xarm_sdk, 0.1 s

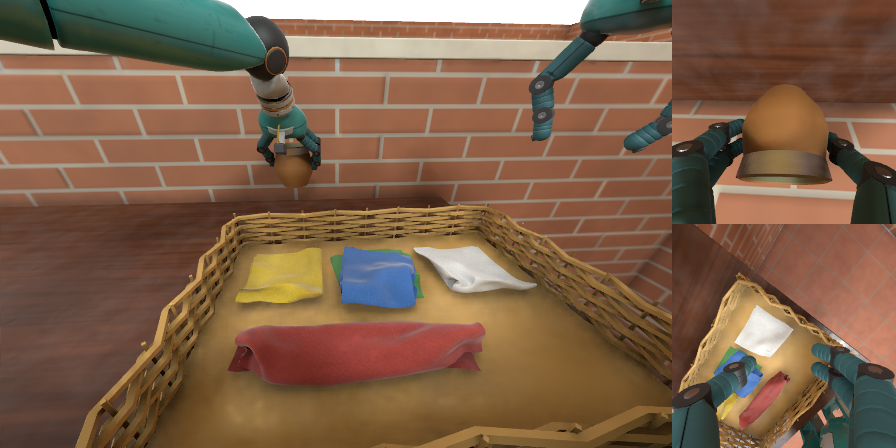R 470 -283 233, 0 0 -100, -74 -68 0, 60, tips 0 -39 146, 12 38 146, -12 38 147. L 735 100 138, 61 -1 -79, 0 100 -1, 80, tips 0 50 146, 12 -48 147, -12 -47 146. Base. Head 0 29. Camera 199 0 262, 88 0 -48, 0 -100 0
right.set_servo_cartesian([469.7, -283.3, 233.1, 180.0, 0.0, -47.4])
right.set_gripper_position(403)
right.move_thumb(0.0, -39.2, 145.5)
right.move_index(11.5, 37.8, 146.4)
right.move_middle(-11.5, 37.8, 146.7)
left.set_servo_cartesian([734.5, 99.6, 138.5, -179.2, 37.5, -179.7])
left.set_gripper_position(542)
left.move_thumb(0.0, 50.4, 145.8)
left.move_index(11.5, -47.7, 146.5)
left.move_middle(-11.5, -46.5, 146.5)
base.move(0.0, 0.0, 0.0)
head.move(0.0, 28.7)

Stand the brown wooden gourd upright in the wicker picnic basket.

right.set_servo_cartesian([469.5, -283.3, 233.4, 180.0, 0.0, -47.4])
right.set_gripper_position(408)
right.move_thumb(0.0, -39.5, 145.5)
right.move_index(11.5, 38.2, 146.5)
right.move_middle(-11.5, 38.4, 146.7)
left.set_servo_cartesian([719.8, 95.5, 158.8, -179.2, 37.5, -180.7])
left.set_gripper_position(442)
left.move_thumb(0.0, 33.2, 144.8)
left.move_index(11.5, -34.7, 145.8)
left.move_middle(-11.5, -33.4, 145.7)
base.move(-0.1, -0.1, 0.0)
